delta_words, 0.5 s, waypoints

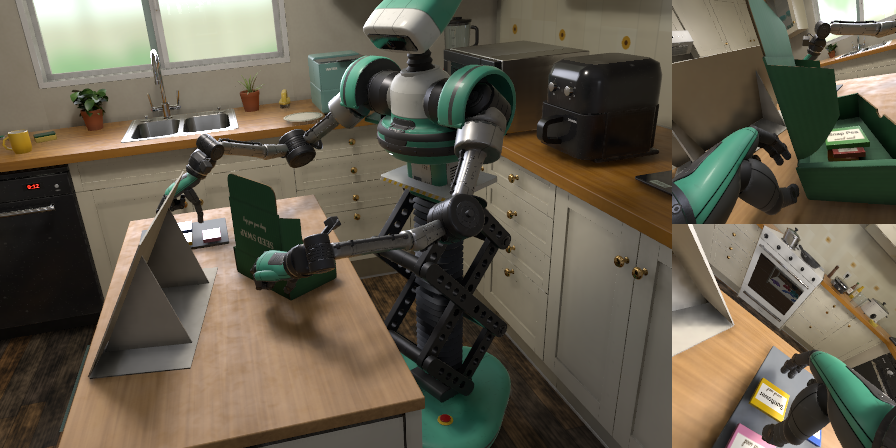R -470 583 1479, 0 100 -1, -97 -1 -24, 76, tips 15 2 125, 24 92 126, 7 92 125, -10 40 66, -22 39 59. L -178 606 1120, -13 88 46, 88 31 -36, 34, tips 15 -22 124, 23 -71 125, 7 -71 125, -10 -40 66, -21 -39 60. Base. Camera 1516, -3 39 92, 100 8 0

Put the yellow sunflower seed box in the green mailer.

R left 14 down 5 away 9 tipleft 1 close 1t500500500i500500500r500500500l500500500 L up 1 tipaway 0 open 1t500500500i500500500m500500500r500500500l500500500 B500500500
